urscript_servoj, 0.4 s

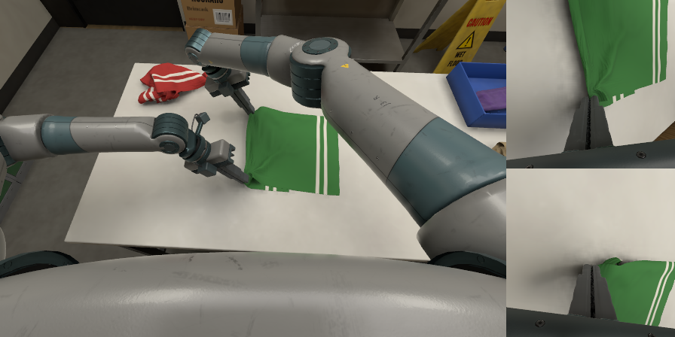R joints 74 -12 -101 43 -109 98 -118, 667 13 825, -3 -47 -88, -6 -88 47, 2. L joints 58 43 -93 125 63 -49 78, 409 31 825, -4 -58 -82, -6 -82 58, 2. Torso joints 756. Base. Head 0 63. Camera 119 2 1461, 45 0 -89, 0 -100 0
servoj([1.2995, -0.2073, -1.7659, 0.7451, -1.8941, 1.7081, -2.0657]) # right
rq_move(251) # right
servoj([1.0150, 0.7466, -1.6206, 2.1799, 1.1032, -0.8603, 1.3605]) # left
rq_move(251) # left
set_torso([0.756])
set_base([0.000, 0.000, 0.0000])
set_head([0.0009, 1.0973])

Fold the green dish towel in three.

servoj([1.3088, -0.2084, -1.7623, 0.7479, -1.8890, 1.7176, -2.0666]) # right
rq_move(220) # right
servoj([1.0240, 0.7539, -1.6156, 2.1920, 1.1146, -0.8662, 1.3622]) # left
rq_move(219) # left
